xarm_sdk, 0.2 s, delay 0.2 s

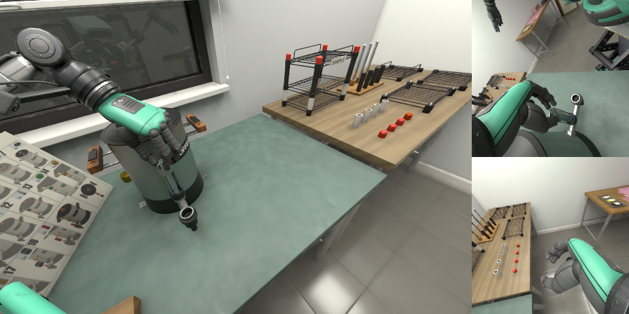R 623 -377 1135, 54 35 -77, 43 -90 -11, 35, tips 15 22 125, 24 71 126, 7 72 125, -10 40 66, -21 39 60. L 400 287 967, 4 0 -100, -13 99 -1, 18, tips 15 -30 124, 24 -63 126, 6 -63 125, -10 -40 66, -21 -39 60. Base. Head 20 24. Camera 208 32 1180, 71 31 -63, 33 -94 -9
right.set_servo_cartesian([622.8, -376.7, 1135.0, -171.8, -39.1, 20.3])
right.set_gripper_position(307)
right.move_thumb(14.7, 21.7, 124.7)
right.move_index(24.0, 71.2, 125.5)
right.move_middle(6.6, 71.6, 125.2)
right.move_ring(-9.7, 40.1, 66.0)
right.move_little(-21.1, 38.8, 59.5)
left.set_servo_cartesian([400.1, 286.8, 966.7, -179.6, 2.4, -172.5])
left.set_gripper_position(159)
left.move_thumb(15.2, -30.2, 124.3)
left.move_index(23.7, -62.9, 125.7)
left.move_middle(6.0, -63.3, 125.1)
left.move_ring(-10.0, -40.3, 65.7)
left.move_little(-21.3, -39.3, 60.0)
base.move(0.0, 0.0, 0.0)
head.move(20.0, 24.3)

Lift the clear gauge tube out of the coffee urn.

right.move_thumb(14.8, 21.8, 124.7)
right.move_index(24.0, 71.4, 125.6)
right.move_middle(6.5, 71.6, 125.1)
right.move_ring(-10.2, 40.6, 65.6)
right.move_little(-20.9, 38.8, 59.6)
left.set_gripper_position(23)
left.move_thumb(15.3, -37.0, 124.3)
left.move_index(23.8, -51.6, 124.9)
left.move_middle(6.0, -54.6, 125.2)
left.move_ring(-10.0, -40.2, 65.7)
left.move_little(-21.1, -39.3, 60.0)
base.move(0.1, 0.1, 0.0)
